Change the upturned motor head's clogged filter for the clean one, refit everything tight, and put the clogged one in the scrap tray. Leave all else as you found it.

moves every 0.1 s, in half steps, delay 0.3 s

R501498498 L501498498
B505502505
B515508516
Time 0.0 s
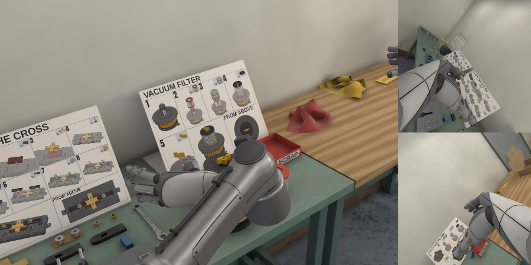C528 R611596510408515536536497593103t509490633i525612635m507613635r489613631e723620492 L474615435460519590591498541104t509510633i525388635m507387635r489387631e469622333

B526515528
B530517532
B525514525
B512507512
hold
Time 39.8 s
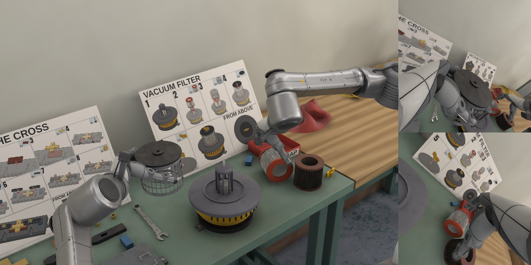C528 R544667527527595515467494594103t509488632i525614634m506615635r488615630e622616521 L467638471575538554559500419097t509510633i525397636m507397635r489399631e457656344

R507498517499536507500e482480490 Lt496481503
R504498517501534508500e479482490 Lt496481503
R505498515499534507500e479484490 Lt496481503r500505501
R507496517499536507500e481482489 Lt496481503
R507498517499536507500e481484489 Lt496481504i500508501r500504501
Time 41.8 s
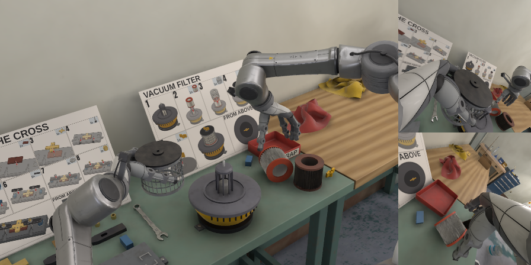C528 R547669544498599489585508552103t509488632i525614634m506615634r488615630e608601512 L468638471575538554559500419097t509511633i525398636m507397635r489399632e457656344

R508502512499532507500 Lt497481504
R506502511499526507500 Lt497481504
R506500508500520506500 Lt497481504
R506500505500514503500 Lt497481504
Lt497480504i499509501
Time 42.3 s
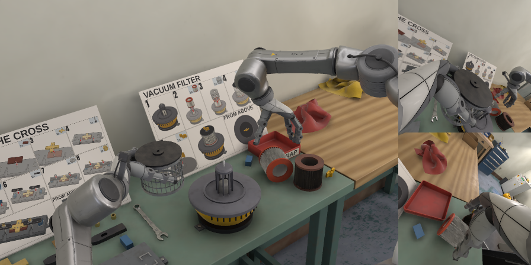C528 R548669548488599490596514523103t509488632i525614634m506615634r488615630e607604513 L468638471575538554559500419099t509512632i525397636m507397635r489398632e457656344

Lt497480504
Lt497480504
Lt497481504
Lt497481504m500511500
R504498498 Lt497481504
Lt497480504
Lt497480504m500511500
R503504500t500502501i500498501m500499500r500498501 Lt497480504
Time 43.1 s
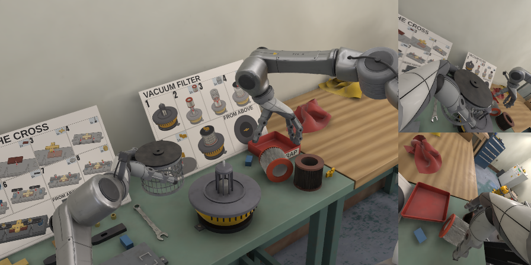C528 R548670549486599491597515517103t509488632i525614634m506615634r488615630e607605513 L468638471575538554559500419100t508513632i525397636m507396635r489398632e457656344

R504520501t500506501i500495501m500498500 Lt497481503
R503538503500498500500t500501500i500498500m500499500 Lt497482503
R503556503i500501500m500499501 Lt497482503
R504564501500498500500t501504501i500497500m500498501r500497500 Lt497482503
R504558501t501509501i500492501m500495501r500493500 Lt497482503
R504546498t502512501i500489500m500492500r500491500 Lt497482503
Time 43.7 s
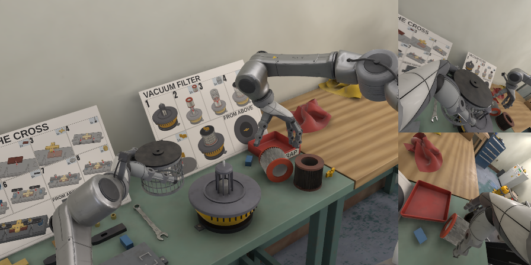C528 R548676549487599490597515518103t509491633i525610635m506613634r488614631e606609514 L468638471575538554559500419097t509510633i525397636m507397636r489398632e457656344

R503532497500500500500t502511500i500490500m500490500r500490500 Lt497482503
R503520497t502510500i500490500m500489500r500490500 Lt497482503
Rt500499500i500496500m500489500r500490500 Lt497482503
Rt500499500i500501500m500489500r500489500 Lt497482503
Rt501506500i500499500m500501500r500499500 Lt497482503
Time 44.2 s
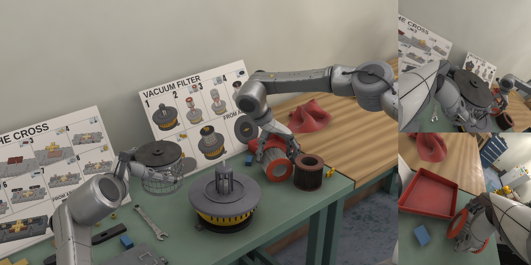C528 R548689549487599490597514519081t511503634i525599635m506603635r488602631e605615515 L468638471575538554559500419097t509510633i525397636m507397636r489398632e457656344

Rt501516501i500495501m500502500r500499500 Lt497482503i500509501
Rt502525500i499490500m500501500 Lt497482503
Rt502524499i499489500m500496499 Lt497482503
R506500500t501522499m500495499 Lt497482503
Rt501521499 Lt497482503
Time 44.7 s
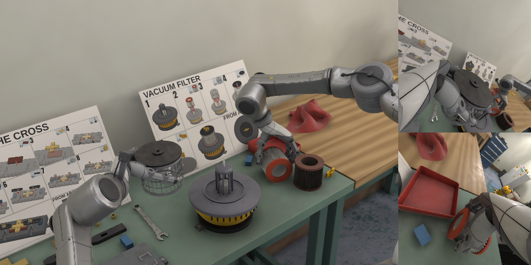C528 R548689549487599490597514519078t511503634i525597636m506598636r488597631e605615515 L468638471575538554559500419097t509510633i525397636m507397636r489398632e457656344

R504490498t501521499m500495500 Lt497482503
R503470500t501521499 Lt497482503
R501444498t501521499 Lt497482503
R500420494502500501500t501521499 Lt497482503r499503500
R498412487507498504500t501521499 Lt497482503
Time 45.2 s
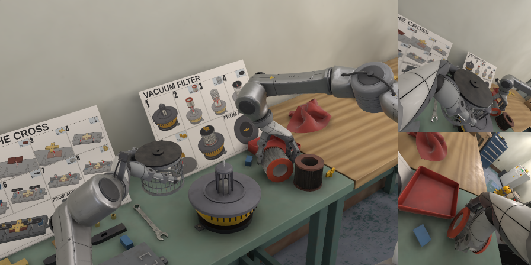C528 R548688550487599490597514519077t511504634i525597636m506598635r488598631e606614515 L468639471575538554559500419097t509510633i525397636m507397636r489398632e457656344

R498424485521494510500t501521499 Lt497482503
R496438480531492514500t501521499 Lt497481503r500504500
R494444479531490514500t501521499 Lt497481503
R491444476529490515500t501521499e523444486 Lt497481503
R491444476531492516500t501521499 Lt497481503
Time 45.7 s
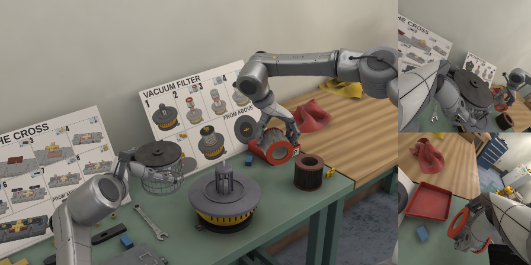C528 R547669548482598501596517523077t511504634i525597636m506598635r488598631e612600513 L467638471575538554559500419097t509510633i525398636m507397636r488399632e457656344

R493444475531492516500t500521499 Lt497481503
R491444476529492515500t500521499 Lt497481503
R491446476529492515500t500521499 Lt497481503
R490450475531492514500t500521499 Lt497481503
R488456471532492515500t500521499 Lt497481503
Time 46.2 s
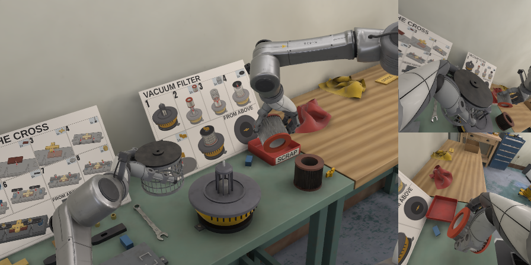C528 R543654543467591527590522537077t511504634i525597636m506598635r488598631e619585509 L468638471575538554559500419097t509510633i525398636m507397636r488399632e457656344

R485462468532492515500t500521499 Lt497481503
R484466467531490516500t500521499 Lt496481503
R479470463529490515500t500521499 Lt496481503
R476474458532492515500t500521499 Lt496481503
R470480452532492515500t500521499 Lt496481503
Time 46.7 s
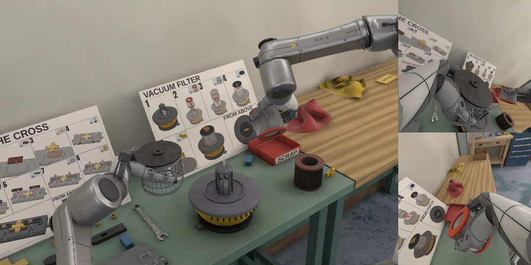C528 R538642536452573548584521551077t511504634i525597636m506598635r488598631e621575503 L468638471575538554559500419097t509510633i525398636m507397636r488399632e457656344

R465488446532492515500t500521499 Lt496481503
R462496443531492516500t500521499e435492459 Lt496481503
R461502442531492516500t500521499 Lt496481503r501504500
R459502440532492515500t500521499 Lt496481503
R459504440532492515500t500521499r501496500 Lt496481503
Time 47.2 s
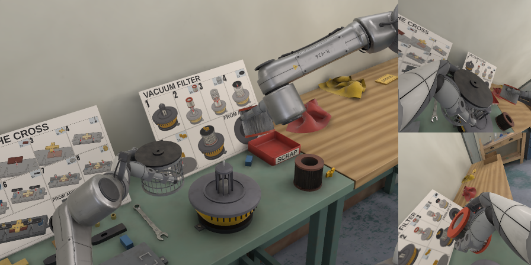C528 R527636523437546563575515564077t511504634i525597636m506598635r488598631e609571494 L468638471575538554559500419097t509510633i525398636m507397636r488399632e457656344

R459506440531490516500t500521499 Lt496481503
R459506440529492515500t500521499 Lt496481503
R461508442522494511500t500521499e422518437 Lt496481503
R462510449516496509500t500521499e433510431 Lt496481503
R472508459512496505500t500521499e449510442 Lt496481503
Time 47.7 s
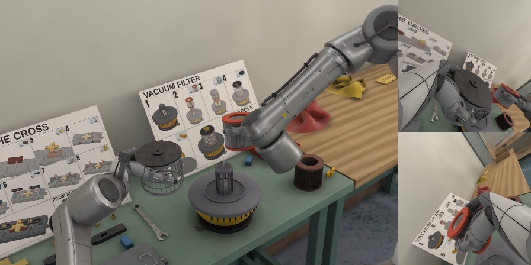C528 R516636509428520567569506573077t511504634i525597636m506598635r489598631e589573482 L467638471575538554559500419097t509510633i525398636m507397636r489399631e457656344

R485506474507498504500t500521499e468508461 Lt496481503
R496500489t500521499e485504481 Lt496481503
Rt499521499e494502495 Lt496481503
R504498501t499521499 Lt496481503
Rt499521499 Lt496481503
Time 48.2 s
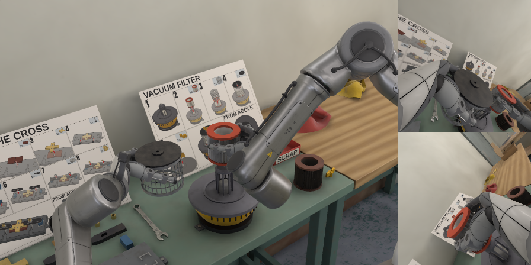C528 R507638498425507566566500575077t511504634i525597636m506598635r489598631e577575468 L467638470575538554559500419097t509510633i525398636m507397636r489399631e457656344

Rt499521499 Lt496481503
Rt499521499 Lt496481503
Rt499521499 Lt496481503
Rt499521499 Lt496481503
R503504500t499521499 Lt496481503
R503520500t499521499 Lt496481503
R503540500498500499500t499521499 Lt496481503
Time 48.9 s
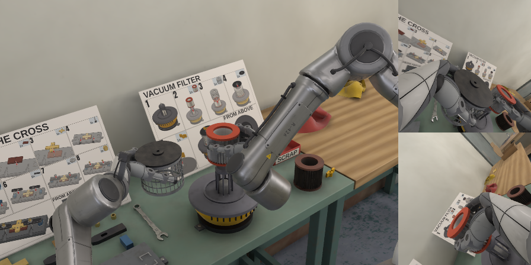C528 R507638498425507566566500575077t511504634i525597636m506598635r489598631e577575468 L468638471575538554559500419097t509510633i525398636m507397636r489399631e457656344

R503556500t499521499i500489500 Lt496481503
R503566497t499521499 Lt496481503
R504568498t499521499r500496500 Lt496481503
R504564498t499521499 Lt496481503
R504554498t499521499 Lt497481503
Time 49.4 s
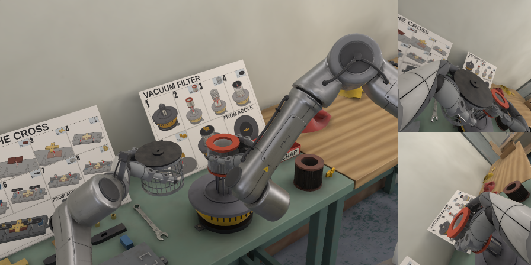C528 R507650498425508566566501575077t511504634i525597635m506598635r489598631e572583470 L468638471575538554559500419097t509510633i525398636m507397636r489399631e457656344

R504540498t499521499 Lt497481503
R503528500t499521499 Lt497481503
R503516500t499521499i499489500 Lt497481503
Rt499521499 Lt497481503
R504498498t499521499 Lt497481503r500504501
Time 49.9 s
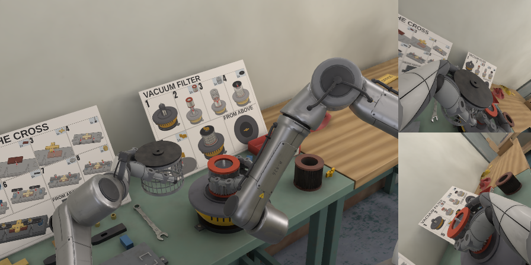C528 R507664498425508566566500575077t511504634i525597635m506598635r489598631e566594470 L468638471575538554559500419097t509510633i525398636m507397636r489399631e457655344

Rt499521499 Lt497481503
Rt499521499 Lt497481503
Rt499521499 Lt497481503r500503500
Rt499521499 Lt497481503
Rt499511500i500494500m500497500r500498500 Lt497481503
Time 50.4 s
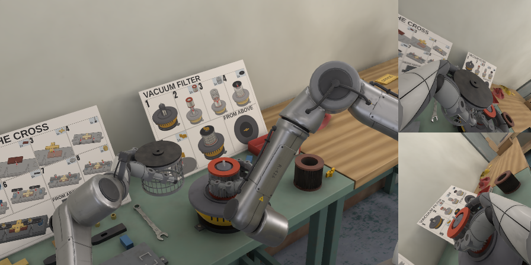C528 R507664498425508566566501575078t511503634i525598635m506598635r489598631e566594470 L468638471575538554559500419097t509510633i525398636m507397636r489399632e457656344

Rt500501500i500499500m500499500r500499500 Lt497481503
Rt500499500i500501500m500501500r500501500 Lt497481503
Lt497481503
Rt500500501i500501500m500501500r500502500 Lt497481503
Rt500499500i500501500m500502500 Lt497481503
Rt499496500i500505500m500505500r500504500 Lt497481503i499509501
Rt499493499i500507500m500508500r500507500 Lt497481503
Rt499491500i499507501m500510500r500509500 Lt497481503
Rt499493500i499505501m500508500r500508500 Lt496481503
Ri500505500m500504500r500505500 Lt496481503
Rt500499500i500503499 Lt496481503
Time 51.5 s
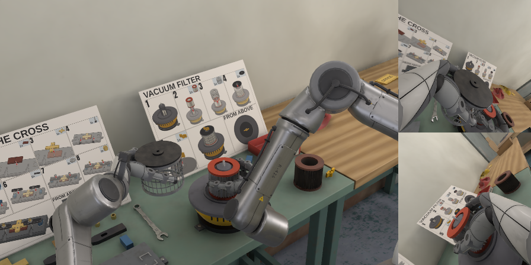C528 R507664498425508566566501575096t509494634i525607636m506608635r489607631e566594470 L468638471575538554559500419097t509510633i525398636m507397636r489399632e457656344

R510492495 Lt496481503
R522480484 Lt496481503
R535464475 L512496505t496481503
R552448468501500498500 L530496518t496481503
R560446480501496493500 L549494532t496481503
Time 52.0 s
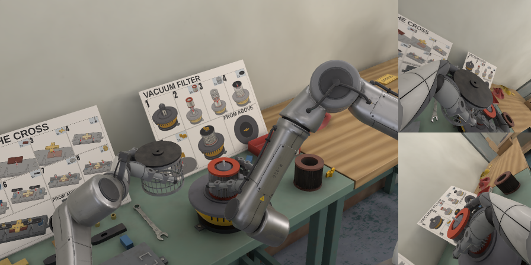C528 R509663496425508566566501575103t509491633i525612635m507612635r489612631e567592470 L467639471575538554559500419097t509510633i525398636m507397636r489399632e457656344

R556456509502488483500e546434505 L565492544t496481503
R549468535501482474500e556430506 L574492552t496481503
R546474548499480470500e565432514 L575492554499500502500t496481503
R542478552499480470500t501504500i500496500m500497500r500496500 L576492553t496481503
R539484555499480470500t501507501i500492501m500494500r500493500 L576492553t496481503
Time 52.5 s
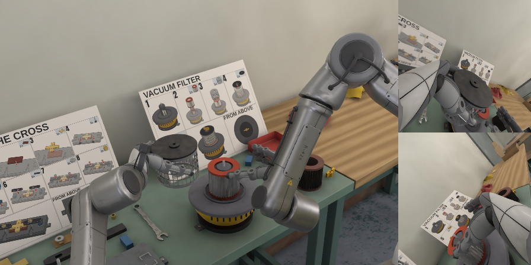C528 R522652495421517559559492581103t509491633i525612635m507612635r489612631e578576470 L481638480575538554559500419097t509510633i525398636m507397636r489399632e456653352

R535490557498480469500t502510500i500490500m500491500r500490500 L576494553t496481503i500509501
R531492559498480469500t502510500i500490500m500490500r500490500 L573496550500500503500t496481503
R530494560499480470500t502510500i500490500m500489500r500490500 L561508540t496481503
R528496562499480470500t502510500i500490500m500489500r500490500 L540528524t496481503
R528496559499480470500t502510500i500490500m500489500r500489500e583486538 L518544510t496481503
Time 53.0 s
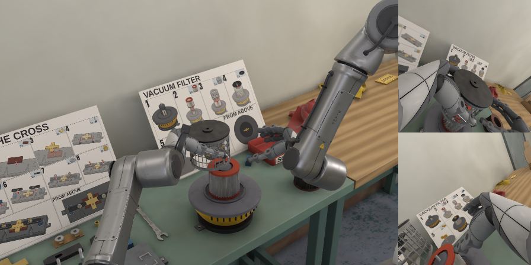C528 R531649510419540543537480590082t511502634i525600636m506602635r489601631e598562478 L500637495575539554558500419097t509510633i525398636m507397636r489399632e455647368

R528494556499480470500t502510500i500490500m500489500r500489500e597498553 L507552501t496481503
R531498556499480470500t502510500i500489500m500489500r500489500e600506553 L504558498t496481503
R533500553499480470500t502510500i500489500m500490500r500490500e592508541 L504564501t496481503
R539500547499480470500t501508500i500495500m500495500r500495500e587508531 L504560501t496481503
R543500542499480470500t500502500i500496500m500495500r500496500e585510527 L503546497t496481503
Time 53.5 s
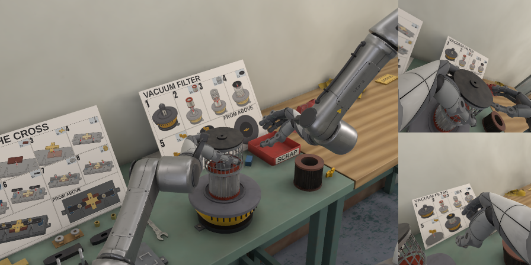C528 R538650526427562527512473595050t513517634i525583636m506584635r489584631e623559489 L505649498575539554558501419097t509510633i525398636m507397636r489399632e456653371

R548504539499480470500t500502500e582514524 L503530497t496481503
R555508535499478470500t500502500i500496500m500499500e578514517 Lt496481503
R566512531499478470500t500499500i500499500m500499500e572512509 L503500500t496481503
R571516522499478470500t500501500e564508503 Lt496481503
R573518516499480470500i500501500e554504496 Lt496481503
